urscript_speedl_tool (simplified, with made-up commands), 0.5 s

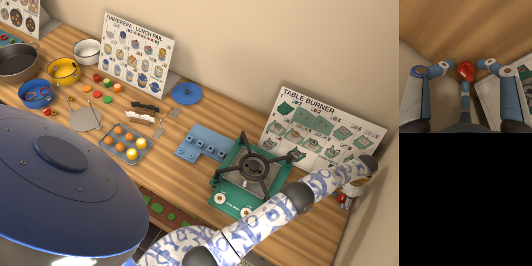R 583 1198 538, 4 100 -2, 22 1 97, 50, tips 0 -33 146, 29 16 146, -29 16 146. Base. Camera 2079, 1 81 58, 100 -1 0

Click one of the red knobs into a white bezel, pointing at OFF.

speedl(in_tool([0.001, 0.000, 0.003, 0.00, 0.00, 0.00]), a=5)
rq_move(201)
set_thumb([0.000, 0.023, 0.000])
set_index([-0.021, -0.012, 0.000])
set_middle([0.021, -0.010, 0.000])
set_base([0.000, 0.000, 0.000])
